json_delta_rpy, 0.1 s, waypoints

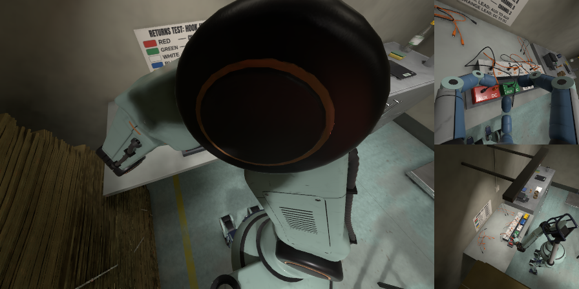R 429 214 1089, 70 -54 -47, -54 -83 15, 40, tips 0 -28 133, 24 14 133, -24 14 132. Base. Camera 37 191 1503, 51 -17 -85, -31 -95 0

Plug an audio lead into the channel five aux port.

{"arm": {"position": {"x": 1.3, "y": -2.0, "z": -1.0}, "rotation": {"roll": -0.6, "pitch": -0.3, "yaw": 0.1}, "grip": 0.29, "thumb": {"thumb_x": 0.0, "thumb_y": -0.3, "thumb_z": -0.1}, "index": {"index_x": -0.1, "index_y": -0.1, "index_z": 0.1}, "middle": {"middle_x": 0.2, "middle_y": -0.2, "middle_z": 0.3}}, "base": {"forward": 28.1, "left": -25.6, "turn_left": 0.0}}
